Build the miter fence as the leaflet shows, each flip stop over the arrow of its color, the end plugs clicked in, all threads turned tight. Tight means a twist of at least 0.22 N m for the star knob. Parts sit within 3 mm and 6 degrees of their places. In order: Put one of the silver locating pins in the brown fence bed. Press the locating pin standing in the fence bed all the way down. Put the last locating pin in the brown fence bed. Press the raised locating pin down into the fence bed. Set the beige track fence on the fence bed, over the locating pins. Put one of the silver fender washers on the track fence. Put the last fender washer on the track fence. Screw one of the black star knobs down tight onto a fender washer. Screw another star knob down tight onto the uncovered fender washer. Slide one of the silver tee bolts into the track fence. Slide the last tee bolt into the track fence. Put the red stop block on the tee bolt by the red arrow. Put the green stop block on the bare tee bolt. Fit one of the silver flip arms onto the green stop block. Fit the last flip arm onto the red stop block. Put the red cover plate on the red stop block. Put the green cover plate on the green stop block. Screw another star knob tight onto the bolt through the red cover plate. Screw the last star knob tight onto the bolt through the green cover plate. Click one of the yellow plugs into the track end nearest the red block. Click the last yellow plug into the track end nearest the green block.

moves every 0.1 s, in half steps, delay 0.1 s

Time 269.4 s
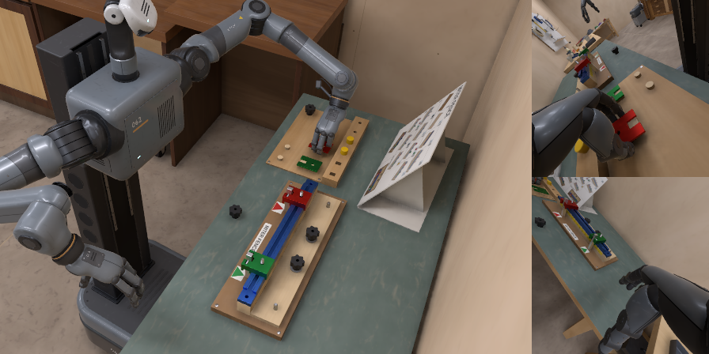C544 R429747412500600499600500491096t517487622i529606623m506607625r482607621e333734453 L561791588502600501541498591046t517485623i526424625m506424624r487460564e500710639

L496436495m500508498r500500497
L487414486
L475408474r500500497
L460418459
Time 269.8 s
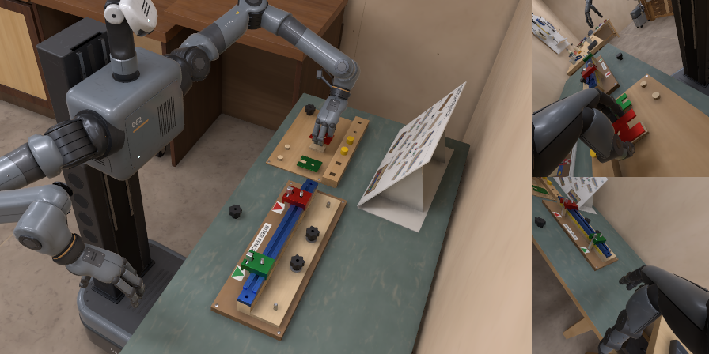C544 R429747412500600499600500491096t517487622i529606623m506607625r482607621e333734453 L560778587502600501541498591045t517486623i526424625m506424625r487460560e497703640

L450432445
L444446435r500499498
L442462425499498502500
L444472417
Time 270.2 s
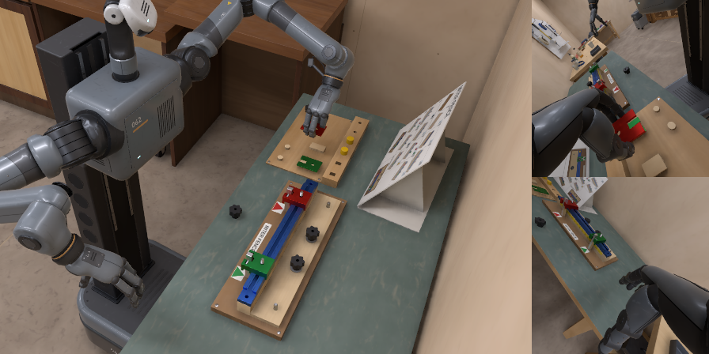C544 R429747412500600499600500491096t517487622i529606623m506607625r482607621e333734453 L550763575502600501541498591045t517486623i526424625m506424624r487460558e491694640

L450480413r500498499
L458488406
L467494402
L479496397498498499500
